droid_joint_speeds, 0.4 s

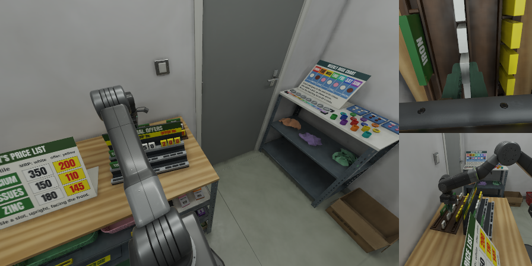R joints -6 70 39 0 71 -77, 775 15 72, 0 0 -100, -99 12 0, 11. Torso joints 540. Base. Camera -89 -34 734, 68 -31 -66, -41 -91 0

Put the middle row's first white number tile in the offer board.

[-0.01, -0.36, 0.00, 0.00, 0.35, 0.01, 1.00, 0.000, 0.000, 0.000, 0.000]
